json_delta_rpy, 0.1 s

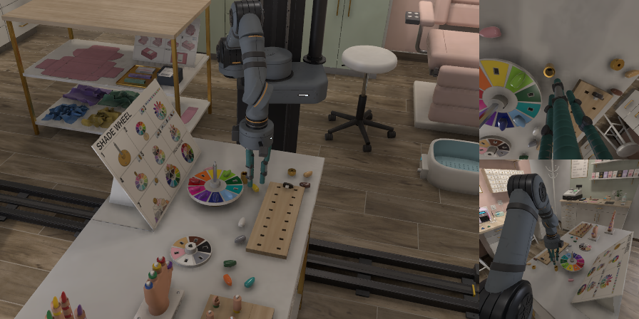R 508 -76 43, 0 0 -100, -81 59 0, 32. Base. Camera 1769 -139 985, -82 1 -57, 1 100 1

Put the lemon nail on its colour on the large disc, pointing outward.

{"arm": {"position": {"x": 0.0, "y": -0.9, "z": -5.0}, "rotation": {"roll": -0.3, "pitch": 0.3, "yaw": -0.6}}}
